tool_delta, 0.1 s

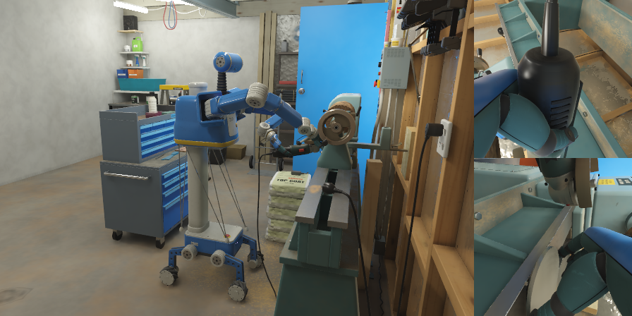R 514 409 1869, 67 71 -23, 32 0 95, 71, tips 15 -12 123, 16 104 124, 6 43 74. L 321 461 2046, 83 56 0, 4 -5 100, 38, tips 25 -25 123, 19 -76 126, 9 -80 125. Base. Camera 1373, 0 24 97, 100 -1 0

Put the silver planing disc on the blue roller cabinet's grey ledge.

R498499500500500500501t500500500i500502500m500500500 L496500495500496500486t496462483i501512499m496519495 B500500500
